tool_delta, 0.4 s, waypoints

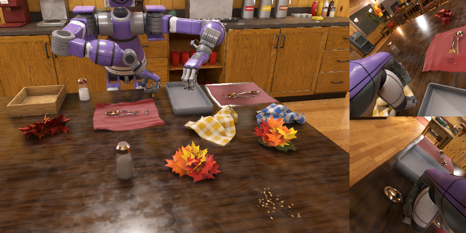R -113 500 1288, 0 100 0, 97 0 25, 0, tips 18 36 106, 19 52 108, 7 44 63, -10 43 56. L 62 379 1069, -8 99 -11, 57 14 81, 31, tips 15 -23 124, 21 -69 125, 4 -70 125, -13 -70 122. Base. Camera 1258, 0 44 90, 100 0 0

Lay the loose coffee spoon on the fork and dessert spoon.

R449463463500500553500t500504498i501496498m500500500r500500500 L500500500t500500500i500500500m500500500r500500500 B500500500
